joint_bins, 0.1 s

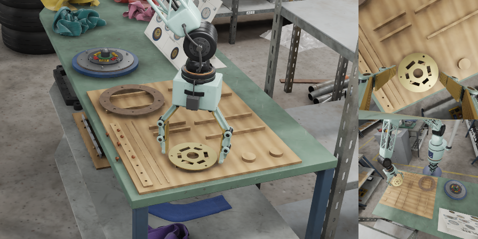R joints -13 51 89 0 40 -81, 875 196 31, 0 0 -100, 100 8 0, 150. Torso joints 164. Base. Camera 1235 -1117 919, -26 83 -50, 95 32 4

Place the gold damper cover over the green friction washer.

128 128 128 128 128 128 160 128 128 128 128
